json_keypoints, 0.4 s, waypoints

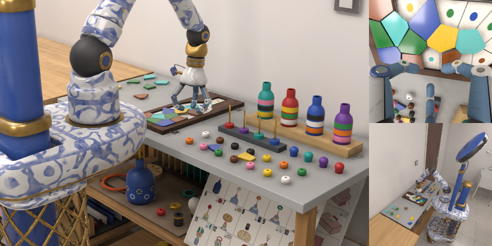R 463 34 37, -12 0 -99, 90 -42 -11, 48, tips 0 -32 132, 28 15 132, -28 16 133. Base. Camera -812 -1275 708, 64 67 -36, 72 -69 0
{"arm": {"points": [477.4, 34.2, 156.6, 432.4, 48.3, 41.1, 493.5, 19.6, 33.8], "thumb": [0.0, -32.1, 132.1], "index": [27.8, 15.5, 132.4], "middle": [-27.8, 15.7, 133.2]}, "base": [0.0, 0.0, 0.000]}

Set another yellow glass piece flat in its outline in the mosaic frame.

{"arm": {"points": [395.5, -85.3, 157.2, 365.9, -58.1, 39.1, 407.0, -112.3, 36.0], "thumb": [0.0, -32.4, 132.6], "index": [27.9, 15.5, 132.3], "middle": [-27.9, 15.7, 133.1]}, "base": [0.0, 0.2, 0.001]}
